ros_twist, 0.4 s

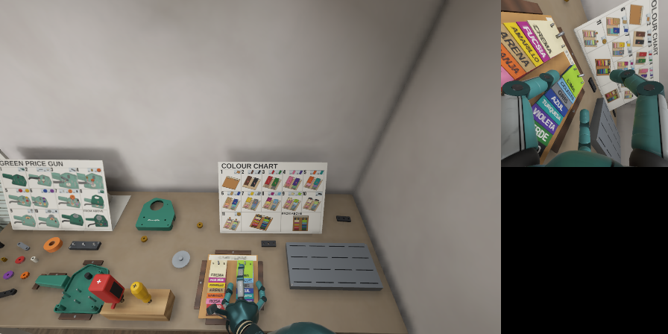R 262 -288 68, 55 -77 -32, -55 -62 55, 89, tips 0 -53 153, 46 26 153, -46 26 152. Base. Head -55 43. Camera 78 -67 841, 42 -60 -68, -82 -58 0

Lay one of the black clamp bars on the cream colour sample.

twist: {linear: {x: -0.006, y: 0.060, z: 0.030}, angular: {x: -0.49, y: 1.05, z: 1.26}}
gripper: {position: 0.089}
thumb: {thumb_x: 0.000, thumb_y: 0.000, thumb_z: 0.000}
index: {index_x: 0.000, index_y: 0.000, index_z: 0.000}
middle: {middle_x: 0.000, middle_y: 0.000, middle_z: 0.000}
cmd_vel: {linear: {x: 0.000, y: 0.000}, angular: {z: 0.000}}
head: {pan: 0.00, tilt: 0.00}
